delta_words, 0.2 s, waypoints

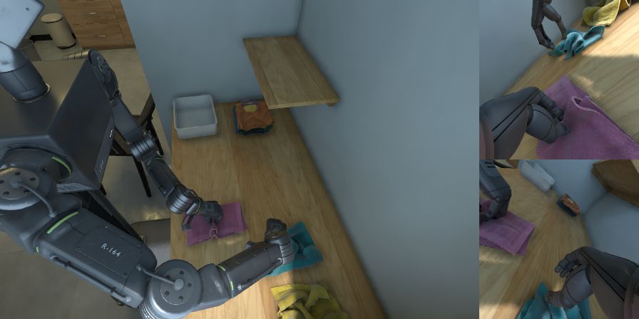R 114 791 297, 0 100 0, 15 0 99, 34, tips 13 16 104, 18 63 105, 3 63 105, -10 63 102, -23 64 92. L -82 847 371, 0 100 0, -98 0 -20, 5, tips 12 -27 105, 17 -44 106, 3 -44 105, -11 -40 103, -23 -40 92. Base. Camera 864, 1 78 62, 100 -2 0

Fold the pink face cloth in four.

R right 1 close 1t500501500i500499500m500500499r500500500l500500500 L up 27 away 1 tipaway 0 close 5t505464481i499520490m501509496r500502500l500500500 B500500500
